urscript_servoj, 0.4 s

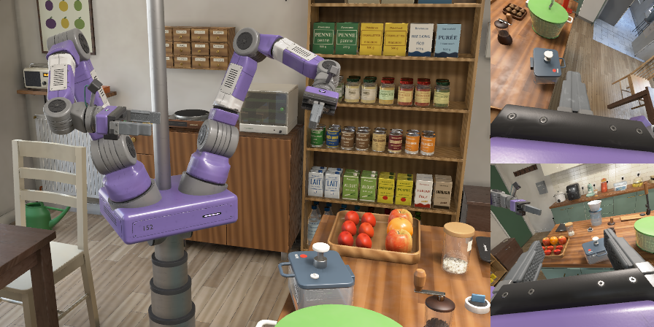R joints 25 -14 -2 130 74 74 59, 361 -163 417, 53 85 -7, 85 -53 -5, 94. L joints -10 -8 -36 109 45 60 94, 422 273 385, 61 -65 -46, -64 -74 19, 0. Torso joints 291. Camera 1625 -589 711, -84 46 -29, 48 88 0
servoj([0.4322, -0.2410, -0.0367, 2.2761, 1.2858, 1.2941, 1.0268]) # right
rq_move(0) # right
servoj([-0.1766, -0.1415, -0.6336, 1.9010, 0.7833, 1.0517, 1.6394]) # left
rq_move(255) # left
set_torso([0.291])

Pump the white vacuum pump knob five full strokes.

servoj([0.4321, -0.2402, -0.0368, 2.2755, 1.2857, 1.2946, 1.0267]) # right
servoj([-0.2284, 0.0573, -0.5417, 1.8730, 0.7259, 0.7969, 1.7363]) # left
